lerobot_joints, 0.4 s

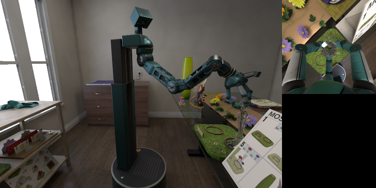R joints 29 53 77 34 -85 123, 672 -265 246, 37 -21 -91, -82 -54 -21, 33, tips 0 -25 152, 22 13 152, -20 11 152. Torso joints 597. Base. Camera 415 -1021 458, -34 91 -24, 94 34 -2
{"j1.pos": 29.5, "j2.pos": 53.4, "j3.pos": 77.5, "j4.pos": 34.0, "j5.pos": -84.6, "j6.pos": 122.8, "grip.pos": 22, "thumb_x.pos": 0.0, "thumb_y.pos": -25.4, "thumb_z.pos": 152.0, "index_x.pos": 22.3, "index_y.pos": 12.9, "index_z.pos": 152.3, "middle_x.pos": -19.6, "middle_y.pos": 11.3, "middle_z.pos": 152.2, "t1.pos": 597.3, "forward.pos": 0.0, "left.pos": 0.0, "turn_left.pos": 0.0}

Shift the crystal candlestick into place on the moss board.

{"j1.pos": 30.3, "j2.pos": 54.5, "j3.pos": 78.6, "j4.pos": 35.4, "j5.pos": -86.5, "j6.pos": 125.2, "grip.pos": 12, "thumb_x.pos": 0.0, "thumb_y.pos": -10.3, "thumb_z.pos": 146.0, "index_x.pos": 2.3, "index_y.pos": 0.9, "index_z.pos": 142.3, "middle_x.pos": -0.6, "middle_y.pos": 0.3, "middle_z.pos": 142.2, "t1.pos": 597.4, "forward.pos": 0.0, "left.pos": 0.0, "turn_left.pos": 0.0}
